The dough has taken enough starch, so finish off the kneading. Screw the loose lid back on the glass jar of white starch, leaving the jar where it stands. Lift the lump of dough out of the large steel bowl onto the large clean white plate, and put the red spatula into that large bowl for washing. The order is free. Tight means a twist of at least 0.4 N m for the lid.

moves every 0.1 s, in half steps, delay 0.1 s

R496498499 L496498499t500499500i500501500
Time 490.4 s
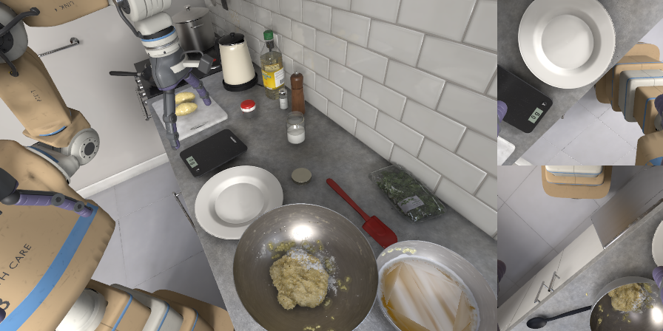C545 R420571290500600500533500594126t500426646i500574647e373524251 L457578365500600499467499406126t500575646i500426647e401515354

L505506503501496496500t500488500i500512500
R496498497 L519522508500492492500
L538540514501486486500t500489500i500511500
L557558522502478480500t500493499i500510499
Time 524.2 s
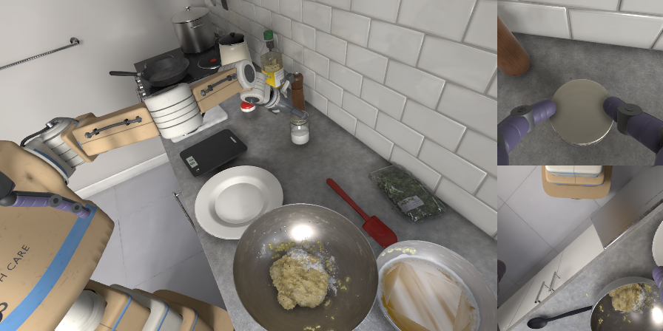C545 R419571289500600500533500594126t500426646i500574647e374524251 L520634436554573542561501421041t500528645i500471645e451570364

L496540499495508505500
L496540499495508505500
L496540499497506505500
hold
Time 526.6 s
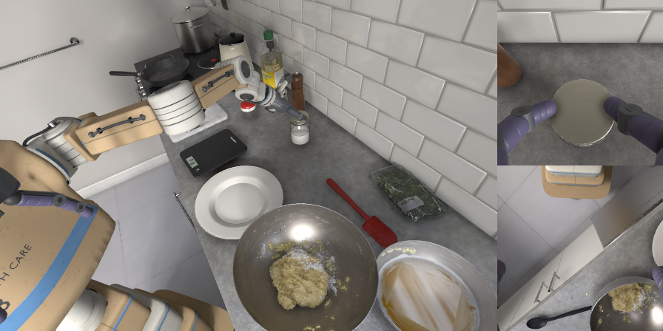C545 R421571290500600500533500594126t500426646i500574647e374525251 L520634436560572534549500413041t500529645i500471645e451569366

hold
Li500536485
L496500499t500483495i500526491
L498498500t500499500i500505499
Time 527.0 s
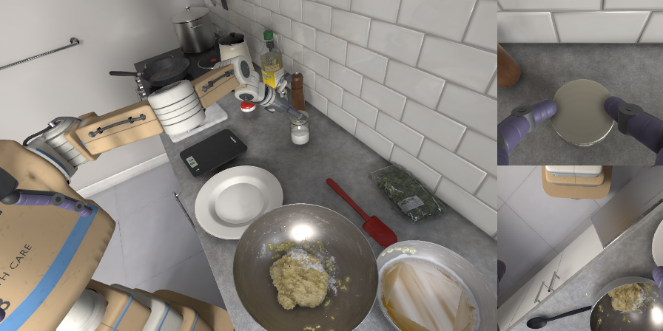C545 R420571290500600500533500594126t500426646i500574647e374524251 L520634436560572533548500412041t500529645i500471645e451569366

L498496500t500511501i500490501
L496494499t500513501i500487501
L496490497t500515501i500484501
L498484498t500511501i500492501
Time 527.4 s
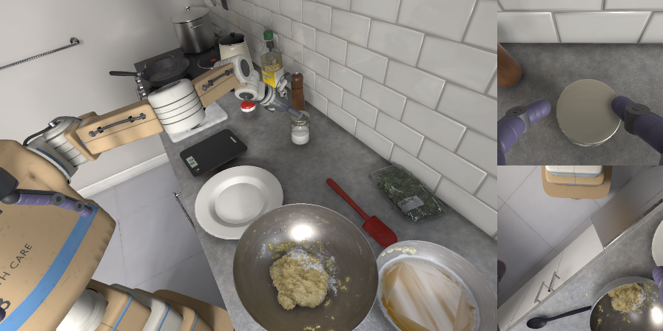C545 R420571290500600500533500594126t500426646i500574647e373524251 L520633436560573533548500412058t500538646i500463646e451569366

L498472498t500504500i500498500
L496466497t500498500
L495478497
L496490499
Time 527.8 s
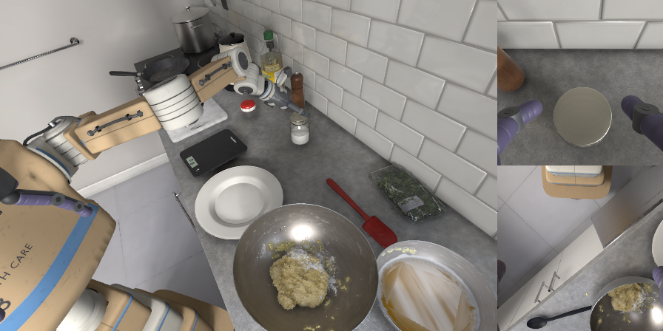C545 R420571290500600500533500594126t500426646i500574647e373524251 L520628436560573533548500412067t500543646i500459646e450566366

hold
Lt500499500
L496494497t500506500i500494500
L495476493500506500500t500518500i500482500e495484505
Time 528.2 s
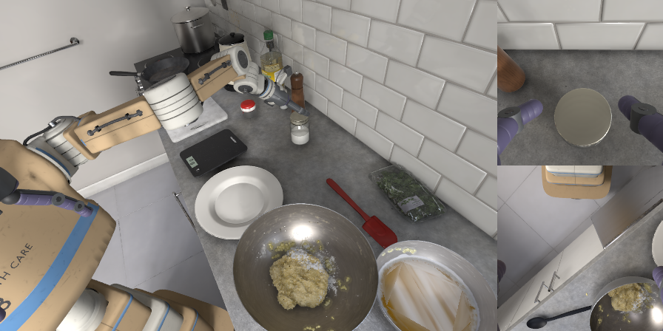C545 R420571290500600500533500594126t500426646i500574647e373524251 L520628436560573533548500412066t500542646i500459646e450566366

L493454484502514502500t500530500i500471500e492468509
L490438459503526505500t500525500i500473500
L488436432503536507500t500514500
L485456407502542509500t500507499
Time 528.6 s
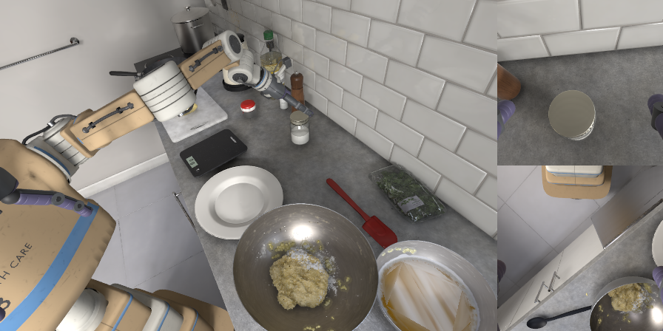C545 R420571290500600500533500594126t500426646i500574647e373524251 L519618430563574526535503407124t500571646i500430647e449559365

L483478388502544511500i500498500
L482494382502544511500t500501500
L482498380502544509500e482480457
L481496377502544509500t500499500e475466462
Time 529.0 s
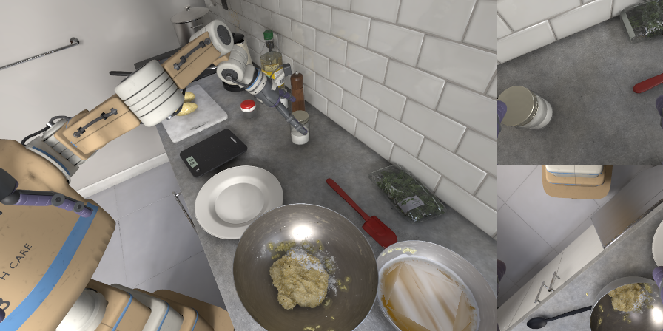C545 R420571290500600500533500594126t500426646i500574647e373524251 L516614406563577507504507400126t500575646i500426647e446555356

L481496377502544511500e472466468
L481496377502544511500e473468472
L482496380502544511500e475474474
L482496380502544509500e475472483
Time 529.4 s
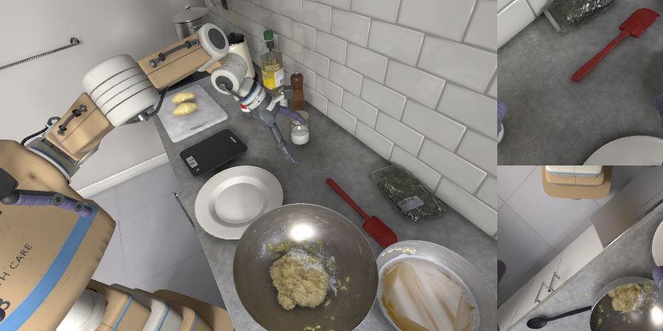C545 R420571290500600500533500594126t500426646i500574647e373524251 L512614375555582487467508406126t500574646i500426647e438546346

L482498380502542509500e476474487
L484496382502542509500e484488487
L484496382502542509500e490494490
L482496380502542511500e495498493
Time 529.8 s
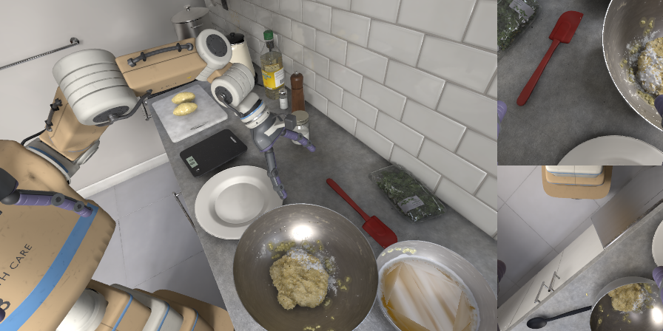C545 R420571290500600500533500594126t500426646i500574647e374524251 L509614349543586473438507422126t500574646i500426647e433542342

L482496380502544509500
L484498380502544509500
L483506384502542509500
L485530405500540508500
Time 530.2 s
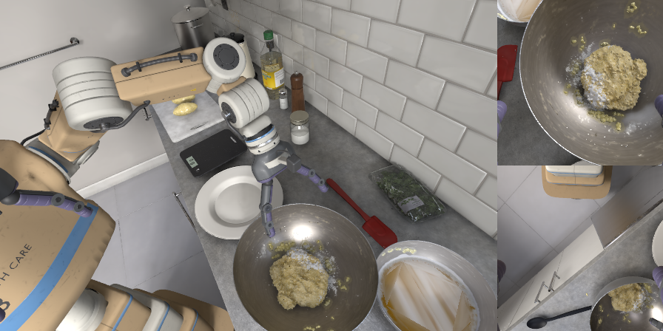C545 R420571290500600500533500594126t500426646i500574647e373524251 L506615322527590464416503446126t500574646i500426647e434545339

L490550430500536508500
L494552460501526504500
L493540482500514502500
L493520492
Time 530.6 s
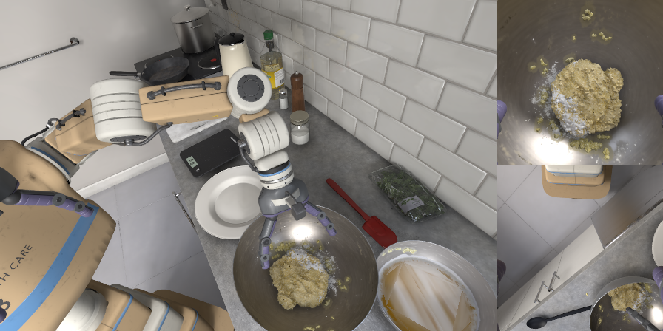C545 R420571290500600500533500594126t500426646i500574647e373524251 L504625312516591461407500463126t500574646i500426647e439553341

hold
L496498499
hold
L496502499
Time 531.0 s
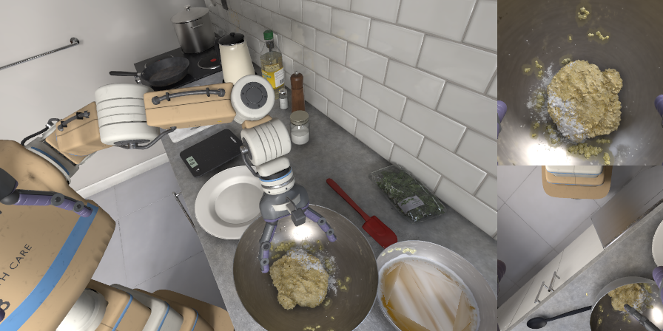C545 R420571290500600500533500594126t500426646i500574647e373524251 L504627312515591460407500464126t500574646i500426647e440555341

L496514499
L494530499500502500500
L495548497
L496558497
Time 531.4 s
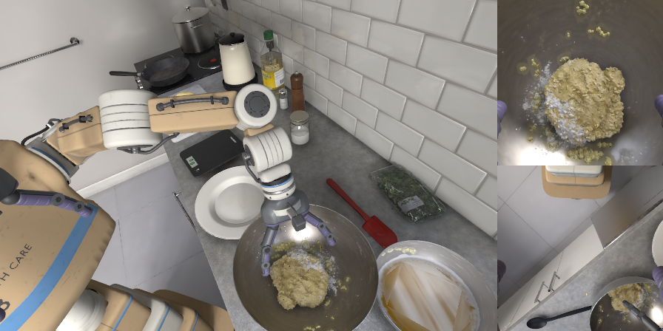C545 R420571290500600500533500594126t500426646i500574647e373524251 L504634311514591460406500465126t500574646i500426647e441558339

L496558497
L495554497
L494548499e510526502
L496542499
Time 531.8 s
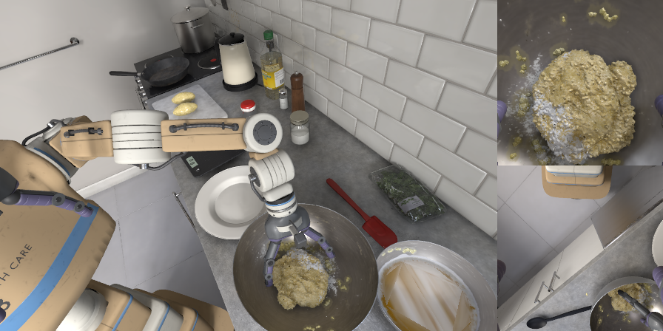C545 R420571290500600500533500594126t500426646i500574647e373524251 L504646311514591460406499465126t500574646i500426647e443565338

L496534499
L496528497
L496516499
L496502499
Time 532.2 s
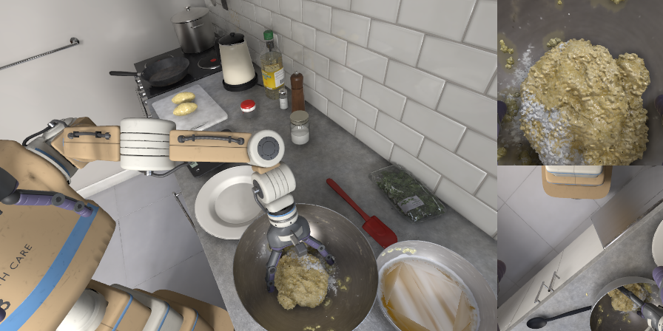C545 R420571290500600500533500594126t500426646i500574647e373524251 L504653311514591460406500465126t500574646i500426647e444569338

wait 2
Lt500495500i500506500
Lt500487500i500512500
L496498499i500511500
Lt500490500i500511500
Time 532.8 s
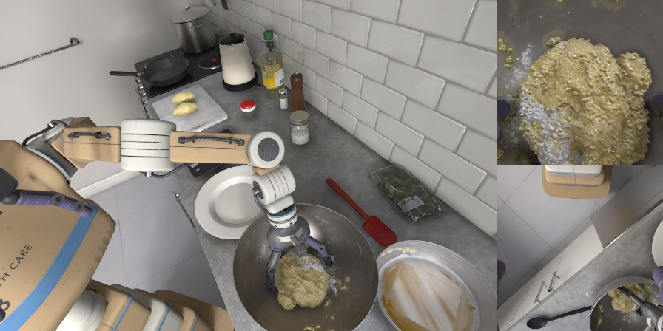C545 R420571290500600500533500594126t500426646i500574647e373524251 L504653311514591460406500465115t500566646i500434647e444569338

Lt500493500i500511500
Lt500495500i500511500
Lt500495500i500511500
Lt500495500i500512500
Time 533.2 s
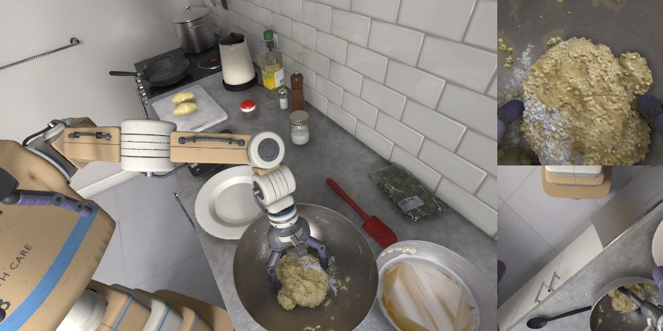C545 R420571290500600500533500594126t500426646i500574647e373524251 L504653311515591460406500465096t500557646i500444647e444569338

Lt500493500i500512500
Lt500492500i500512500
Lt500491500i500499500
Lt500491500
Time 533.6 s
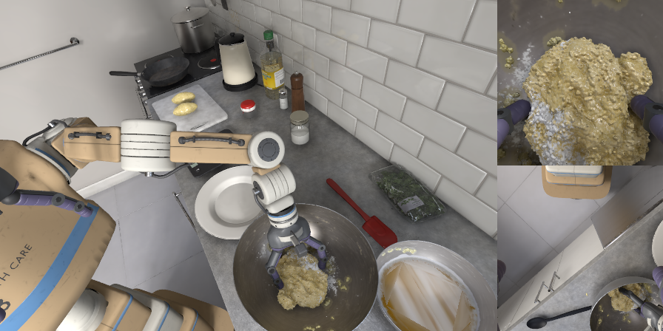C545 R420571290500600500533500594126t500426646i500574647e373524251 L504653311515591460406500465085t500551646i500449646e444569338

Lt500491500
Lt500496500
Li500513501
Lt500490500i500524500
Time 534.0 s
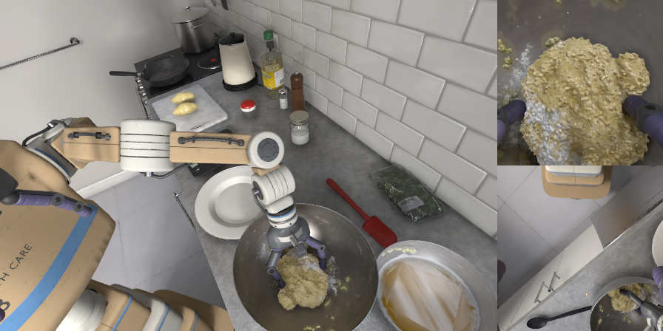C545 R420571290500600500533500594126t500426646i500574647e373524251 L504653311514591460406500465086t500547646i500444646e444569338

Lt500483499i500533498
L496500499t500482498i500530497e500512498
Lt500482498i500527496e502516498
L494502499t500482497i500524495
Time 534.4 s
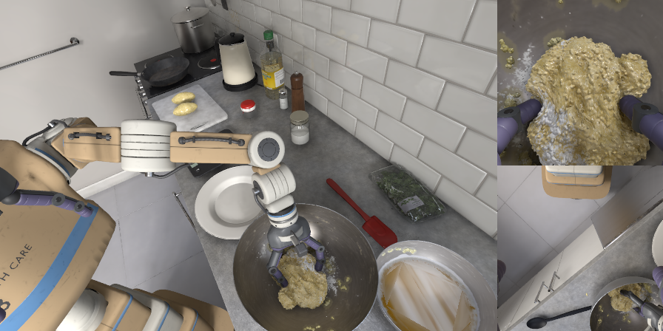C545 R420571290500600500533500594126t500426646i500574647e373524251 L504653311515591460406500465063t500541646i500461647e444570337

L494504501t500479496i500527494
L494504501t500479496i500527494
L496504501t500480496i500526494
L496506501t500482496
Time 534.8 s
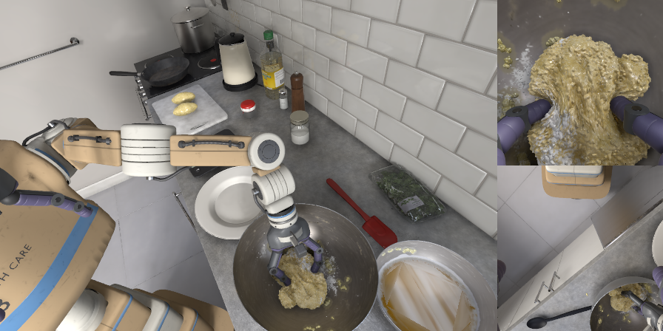C545 R420571290500600500533500594126t500426646i500574647e373524251 L504653311515591460406500465048t500533645i500468646e444570337

L496506501t500486497i500519496
L496506501t500490499i500513498
L496508501t500493499i500509499
L496508501t500495499i500507499
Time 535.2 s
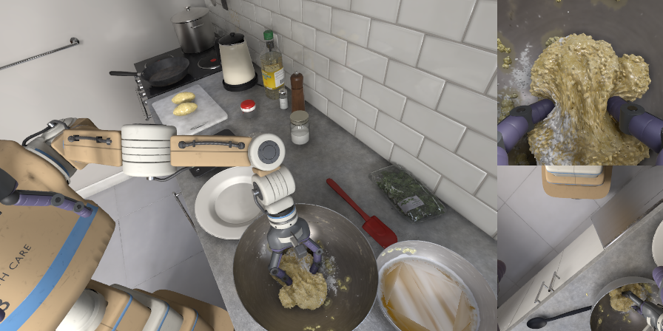C545 R420571290500600500533500594126t500426646i500574647e374524251 L504654311515591460406500465046t500532646i500469646e444571337

L496508501t500495499i500506499
Lt500496500i500505500
L496508501
Lt500492499i500511499
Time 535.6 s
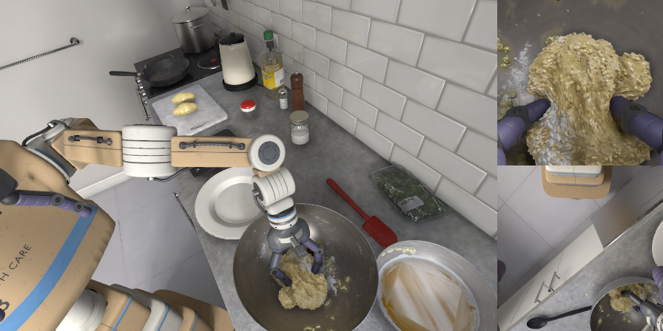C545 R420571290500600500533500594126t500426646i500574647e374524251 L504654311515590460406500465051t500533646i500466646e444571337

L496508501t500488498i500517497
Lt500486497i500520496
L496508501t500488498i500517497
L496508501t500492499i500512498
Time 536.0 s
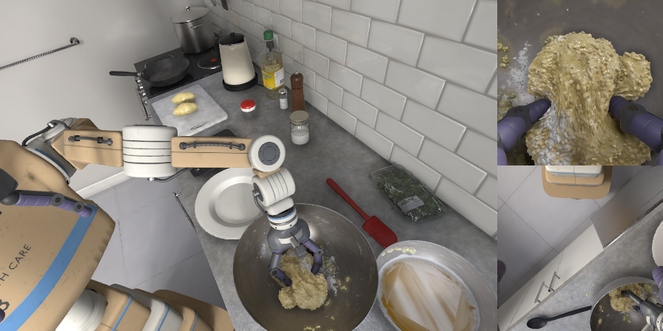C545 R420571290500600500533500594126t500426646i500574647e374524251 L504655311515590460406500465046t500531645i500468646e444571337

L496508501t500495499i500508499
L496508501t500496500i500506500
L496510501t500497500i500505500
Lt500497500i500504500
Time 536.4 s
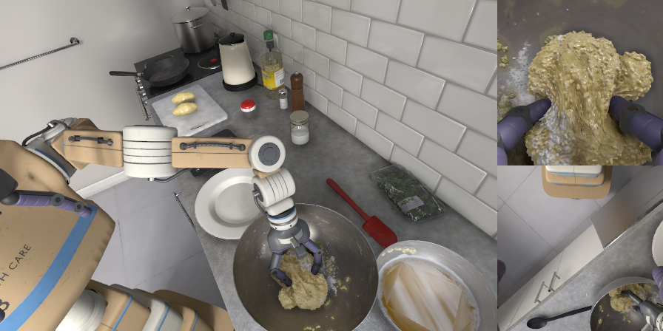C545 R420571290500600500533500594126t500426646i500574647e374524251 L504655311515590460406500465048t500532646i500467646e444571337

Li500504500
Lt500497500i500504500
hold
L496510501t500495499i500507499
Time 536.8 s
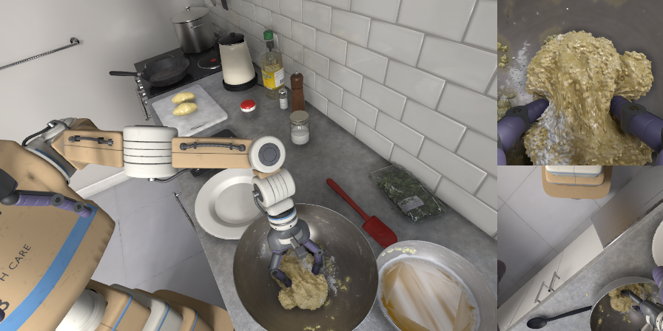C545 R420571290500600500533500594126t500426646i500574647e374524251 L504655311515590460406500465051t500533646i500465647e444571337

Lt500494499i500509499
Lt500493499i500511499
Lt500493499i500511499
Li500510499
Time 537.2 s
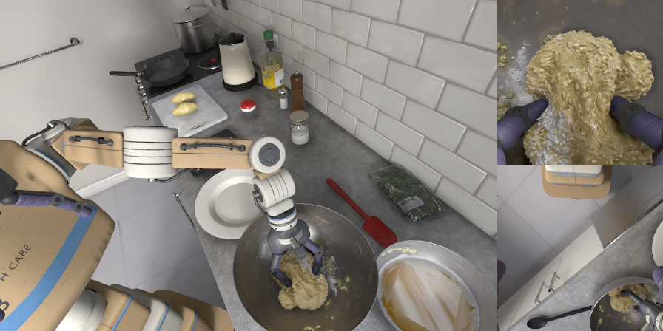C545 R420571290500600500533500594126t500426646i500574647e374524251 L504655311515590460406500465049t500532646i500466646e444572337

Lt500495499i500508499
Lt500496500i500506500
Lt500497500i500505500
L496506501t500496500i500506500
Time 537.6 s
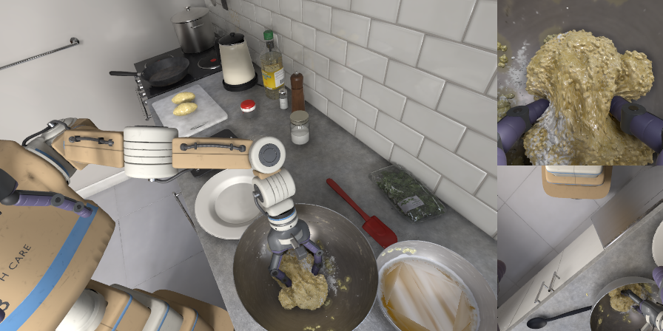C545 R420571290500600500533500594126t500426646i500574647e374524251 L504656311515590460406500465049t500532645i500467646e444572337

L496500499t500492499i500512498
L496494499t500489498i500516497
L496490499
L496486499
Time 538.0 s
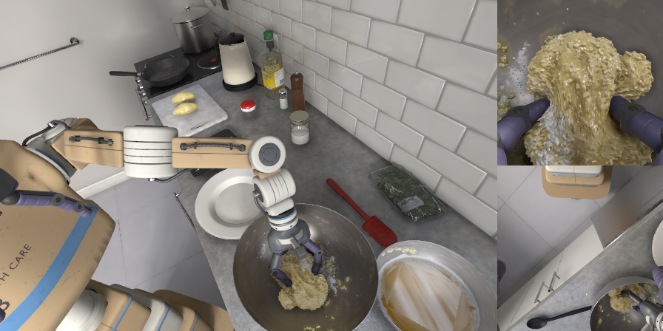C545 R420571290500600500533500594126t500426646i500574647e374524251 L504655311514591460406500465047t500532646i500467646e444571337

L493474503
L491458506t500490498
L488440510i500513497
L487424516i500513497
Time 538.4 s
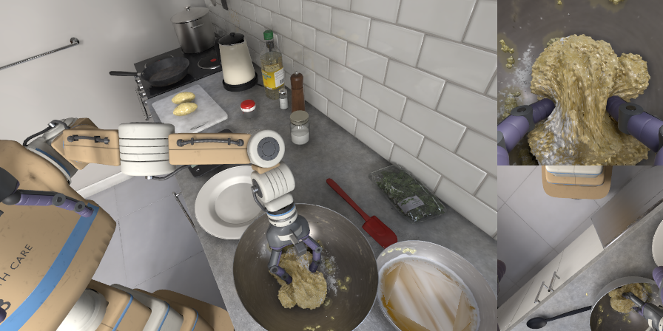C545 R420571290500600500533500594126t500426646i500574647e373524251 L504649312515591460406500465042t500529646i500470646e442566336

L484410517t500491498i500514497
L483400521t500491498e488442520
L480398526e484432529
L474400535t500490498i500513497e478426536
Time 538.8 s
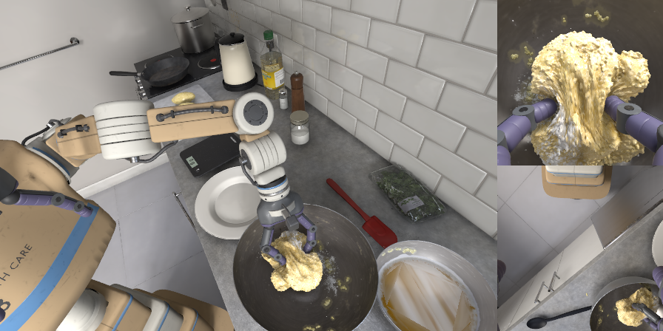C545 R420571290500600500533500594126t500426646i500574647e373524251 L501633315515591460406500465039t500528646i500472646e439556337

L465414550500500500500e472426537
L455430566i500513497e469432539
L447452577t500491498i500514497e470444537
L444472582e474452537
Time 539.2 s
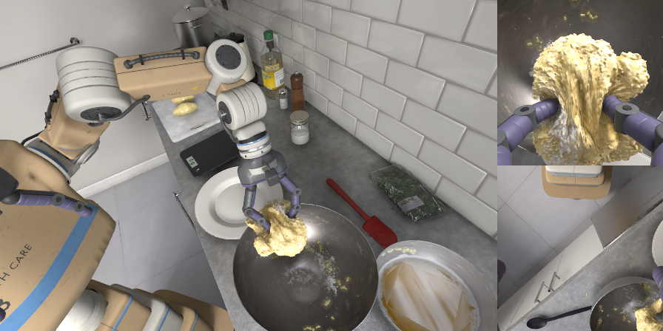C545 R420571290500600500533500594126t500426646i500574647e373524251 L494613329516590460406501465037t500526646i500473646e430536345

L441486588t500490497i500514496e478462536
L443494586e481468541
L443500586e487474540
L444506584i500513496e497486534
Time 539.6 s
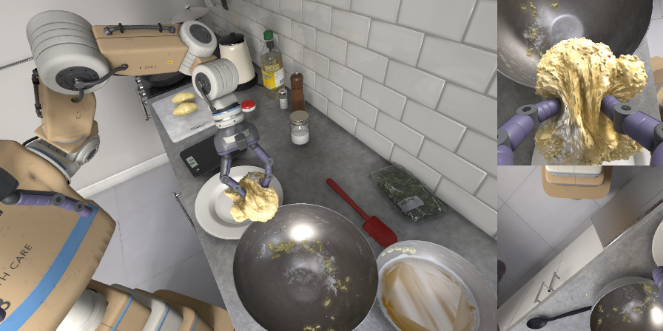C545 R420571290500600500533500594126t500426646i500574647e374524251 L483611345516590460406500465034t500525646i500474647e425530351

L449522577e508500530
L455538566t500491498e521510529
L462554555
L473562541t500491498i500512497
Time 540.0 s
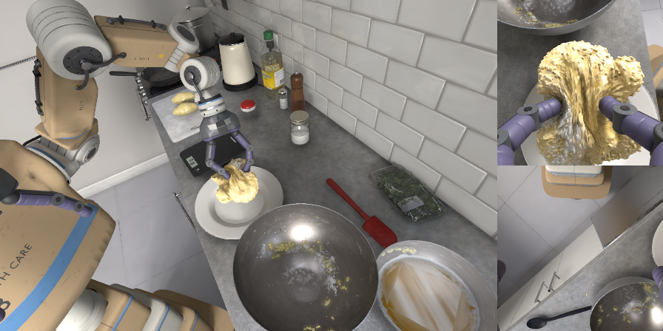C545 R420571290500600500533500594126t500426646i500574647e373524251 L471618364515590460406500465031t500524646i500476646e428529359

L479568530i500513497
L483570521t500491498
L487570516i500512497
L487572514t500494499i500507498
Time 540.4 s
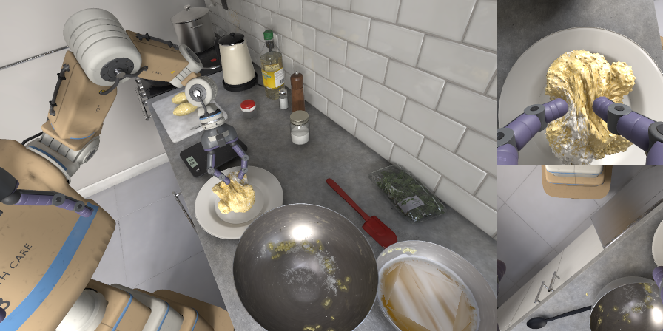C545 R420571290500600500533500594126t500426646i500574647e373524251 L468632370515591460406500465015t500517644i500485644e434535361

L487564512t500501502i500498503
L492534507t500500502i500498503
L496508499500500500500t500500502i500498503
L496496497t500497501i500502501
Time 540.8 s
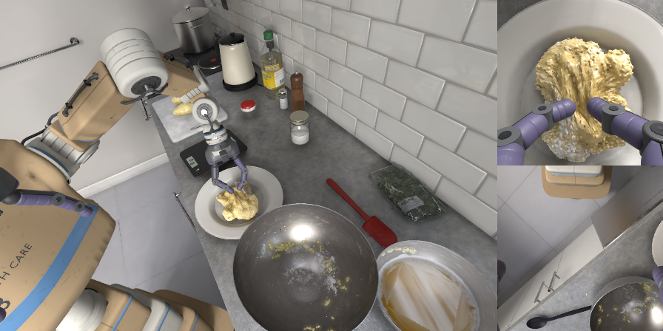C545 R420571290500600500533500594126t500426646i500574647e373524251 L466646373515591460406500465010t500514645i500487646e441544365

Lt500496501i500504501
Lt500496500i500504500
Lt500495500i500505500
Lt500497500i500503500
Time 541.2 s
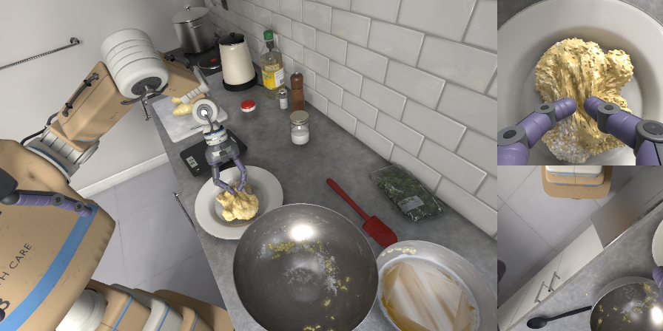C545 R420571290500600500533500594126t500426646i500574647e373524251 L466646372515591460406500465003t500510646i500490647e441544365

Lt500510504i500490504
Lt500533507i500468506
Lt500552504i500444502
Lt500549498i500447497
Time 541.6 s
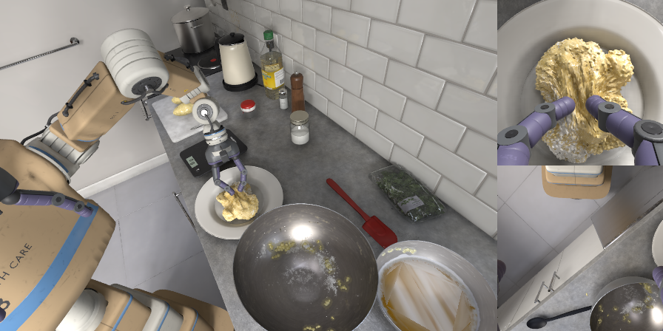C545 R420571290500600500533500594126t500426646i500574647e373524251 L466646372515591460406500465034t500528652i500476652e441544365

Lt500535494i500459494
Lt500519494i500479494
Lt500508497
Lt500505498i500496499
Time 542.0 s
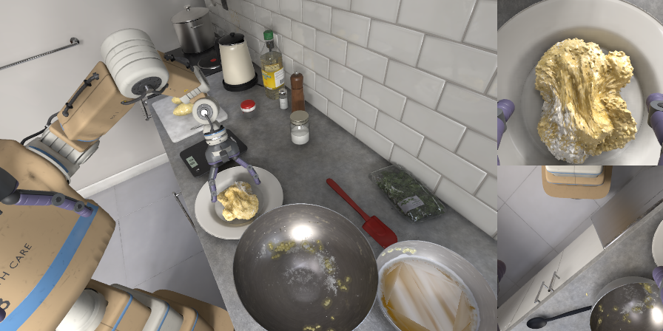C545 R420571290500600500533500594126t500426646i500574647e373524251 L466646372515591460406500465126t500572647i500428647e441544365

hold
hold
L502476498t500492500i500509500
L509450496498496498500t500487500i500512500
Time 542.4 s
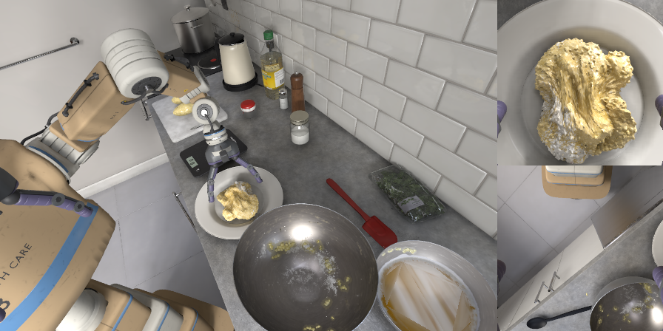C545 R420571290500600500533500594126t500426646i500574647e373524251 L466645372514591460406500465126t500575646i500426647e440543364

L522424492496492497500t500488500i500511500
L537408489495490495500t500491500i500510500
L562414486491486492500t500493500i500511500
L586428481488480489500i500511500e485480523
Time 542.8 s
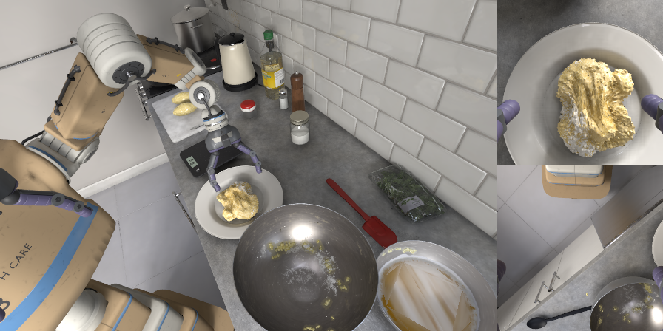C545 R420571290500600500533500594126t500426646i500574647e373524251 L474628371520589459409502459103t500560646i500440647e434534364

L603454477486474489500t500495500i500511500e501500527
L614476475484470487500t500494500i500511499e517518524
L616492473485470485500t500493500i500511495e526530520
L618498474485470485500t500492500i500504500e532540515
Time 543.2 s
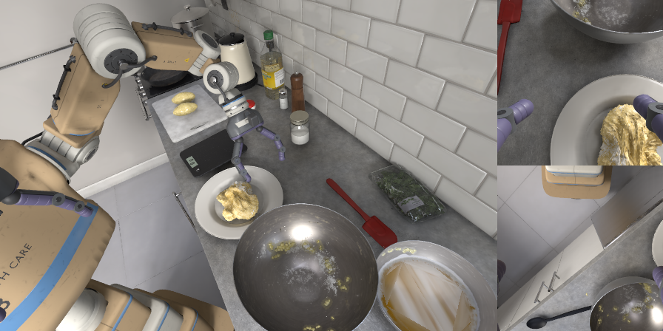C545 R420571290500600500533500594126t500426646i500574647e373524251 L498620366535582455419503442082t500553646i500454647e436537369

L616500475485470483500t500492499i500504496e540556496
L616500475485470483500t500492496e545570479
L614506473485470485500t500499498i500503499e546580477
L610518472485472485500t500498501i500507498e543590480
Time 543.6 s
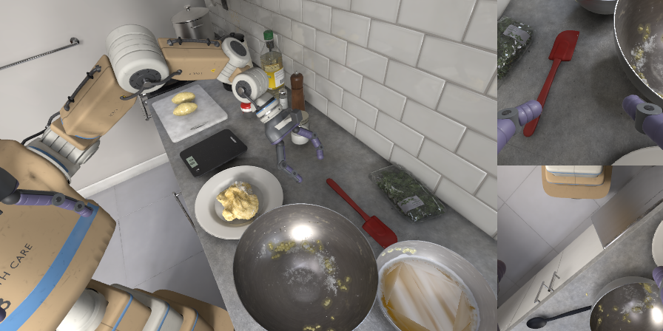C545 R420571290500600500533500594126t500426646i500574647e373524251 L524620361552573456434503425066t500543644i500460643e445550367

L597540475487476485500t500498499i500501500e538598485
L580562480490478488500t500493498i500505499e533602491
L560578486492482490500t500491497i500507499e525602497
L539582490494488491500t500500497i500497499e516594501
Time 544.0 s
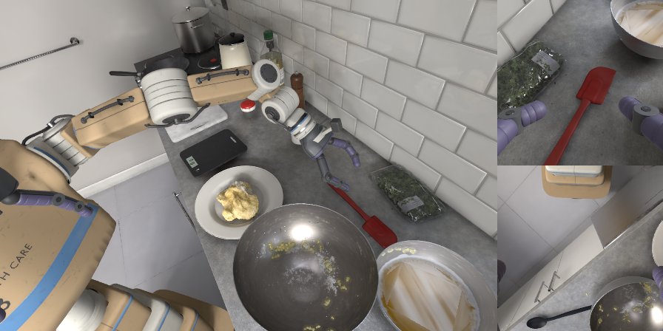C545 R420571290500600500533500594126t500426646i500574647e373524251 L545630356565565460447500415059t500539643i500464642e451570365

L522570494e509580508
L509550496499496496500t500504499
L500524498
hold
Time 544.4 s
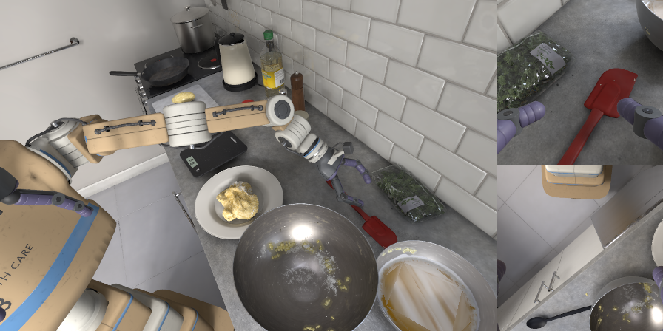C545 R420571290500600500533500594126t500426646i500574647e373524251 L550644355568562461451500413062t500540641i500461641e452581365

hold
hold
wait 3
L492496498
hold
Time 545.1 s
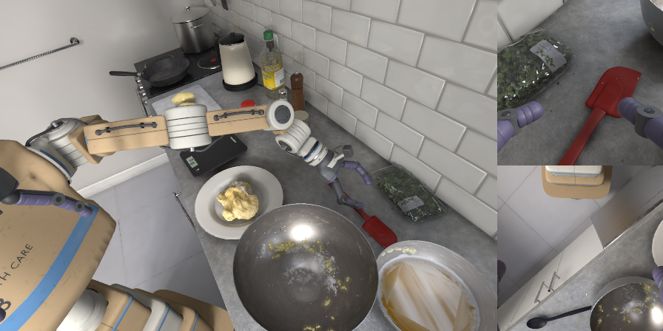C545 R420571290500600500533500594126t500426646i500574647e373524251 L550644355569561462451500413063t500541641i500460641e452581365

L494496499
hold
hold
L494514499t500494495i500512489
L492532500t500488489
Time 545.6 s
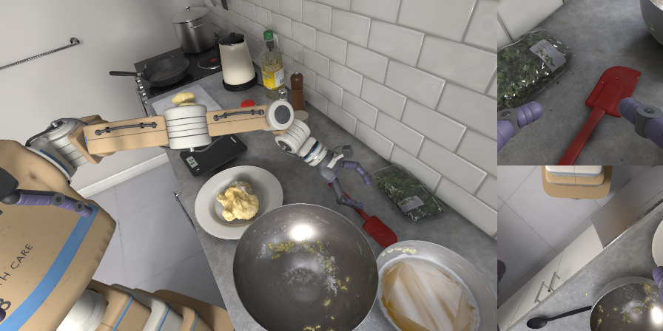C545 R420571290500600500533500594126t500426646i500574647e373524251 L550646355569562462451500413060t500539640i500463640e453582365

L494542501i500511491
L494546501i500502497
L494542499t500498498i500503499
L495532497t500498500
